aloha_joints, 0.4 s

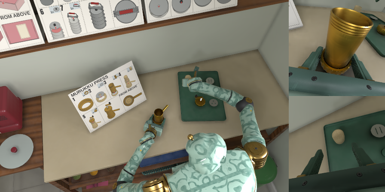R joints 84 31 -68 90 71 -108 -75, 679 -204 120, 60 -20 -77, -33 -95 -1, 70. L joints 32 33 -45 114 32 -41 -151, 544 55 17, 70 -61 -37, -66 -75 1, 67. Torso joints 246. Base. Camera -80 314 1467, 48 -14 -86, -33 -94 -3
[0.557, 0.581, -0.786, 1.998, 0.565, -0.720, -2.643, 0.61, 1.466, 0.535, -1.187, 1.569, 1.245, -1.881, -1.315, 0.63, 0.246, 0.000, 0.000, 0.000]

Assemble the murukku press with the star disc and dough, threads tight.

[0.557, 0.580, -0.786, 2.000, 0.563, -0.722, -2.643, 0.51, 1.389, 0.603, -1.214, 1.585, 1.005, -1.603, -1.497, 0.63, 0.246, 0.000, 0.000, 0.000]
